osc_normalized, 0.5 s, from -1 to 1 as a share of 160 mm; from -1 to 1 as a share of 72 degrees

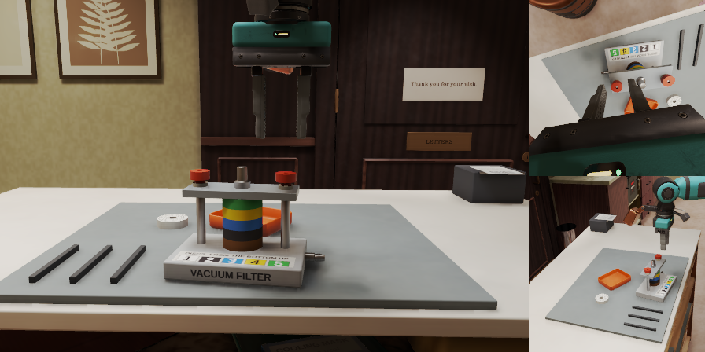R 673 -55 199, 0 0 -100, 52 86 0, 38. Base. Camera 218 211 231, 87 -47 -17, -47 -88 0

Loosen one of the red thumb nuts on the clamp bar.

[0.121, -0.004, -0.062, -0.001, -0.006, -0.122, 0.31, 0.000, 0.000, 0.000]
